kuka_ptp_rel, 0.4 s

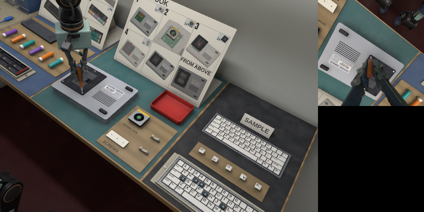R joints -40 39 -52 115 42 47 93, 464 -10 111, -1 -1 -100, -78 63 0, 11. Torso joints 371. Base. Camera 21 -596 739, 59 35 -73, 59 -80 9

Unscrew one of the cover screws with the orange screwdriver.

PTP_REL {A1 8.85, A2 -5.40, A3 12.22, A4 0.41, A5 -11.17, A6 -4.60, A7 -42.38}
GRIP(6.0)
